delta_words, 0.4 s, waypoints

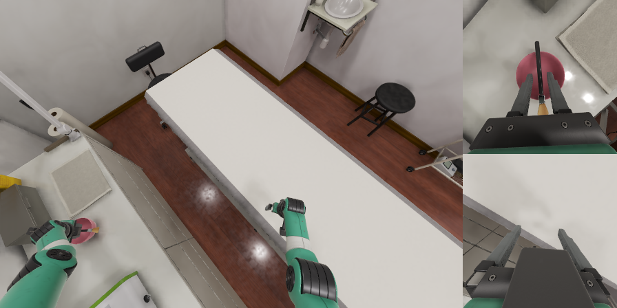R 210 861 44, 0 100 0, 95 0 -31, 80. L -673 836 -37, -38 93 -2, -4 0 100, 30. Base. Camera 911, 0 93 36, 100 0 0

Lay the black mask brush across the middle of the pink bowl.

L right 7 up 23 away 1 tipaway 1 tipleft 3 open 31 B500500500
